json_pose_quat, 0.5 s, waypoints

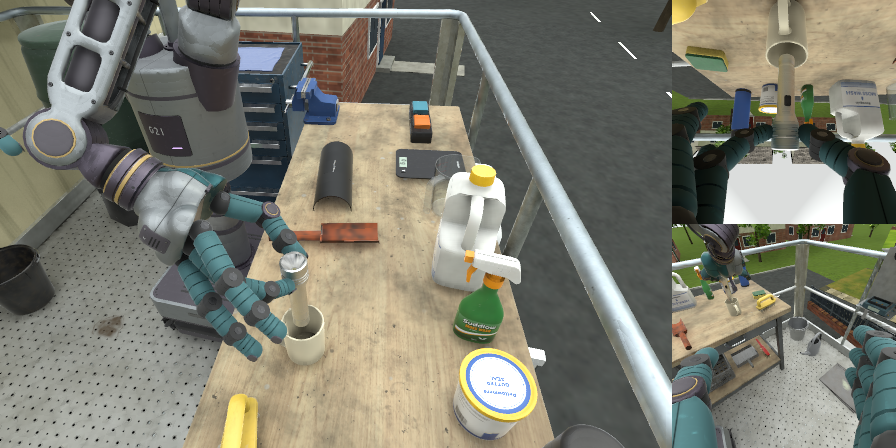R 699 -51 1206, 44 80 -42, 87 -49 -3, 202, tips 0 -119 232, 37 116 235, 0 116 235, -37 116 235. L 706 611 1123, -4 81 -58, -100 -5 -1, 36, tips 0 36 231, 37 -125 232, 0 -28 234, -37 -125 232. Camera 1072 795 1575, -72 -20 -67, -25 97 -2
{"right": {"position": [0.699, -0.051, 1.206], "rotation": [0.283, -0.730, -0.418, -0.461], "gripper": 0.202, "thumb": [0.000, -0.119, 0.232], "index": [0.037, 0.116, 0.235], "middle": [0.000, 0.116, 0.235], "ring": [-0.037, 0.116, 0.235]}, "left": {"position": [0.706, 0.611, 1.123], "rotation": [0.317, -0.646, 0.611, 0.330], "gripper": 0.036, "thumb": [0.000, 0.036, 0.231], "index": [0.037, -0.125, 0.232], "middle": [0.000, -0.028, 0.234], "ring": [-0.037, -0.125, 0.232]}}

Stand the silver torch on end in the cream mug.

{"left": {"position": [0.706, 0.611, 1.053], "rotation": [0.319, -0.644, 0.612, 0.330], "gripper": 0.021, "thumb": [0.000, 0.017, 0.225], "middle": [0.000, 0.001, 0.222]}}
